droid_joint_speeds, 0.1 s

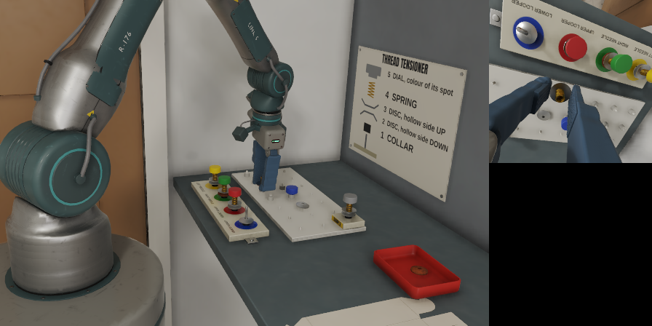R joints 21 29 111 11 37 20, 527 -164 78, 10 8 -99, 76 64 13, 31. Torso joints 124. Base. Camera -549 -507 517, 89 32 -33, 34 -94 2

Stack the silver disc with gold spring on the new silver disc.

[0.10, -0.30, 0.45, 0.04, -0.13, -0.15, 0.71, 0.000, 0.000, 0.000, 0.00]
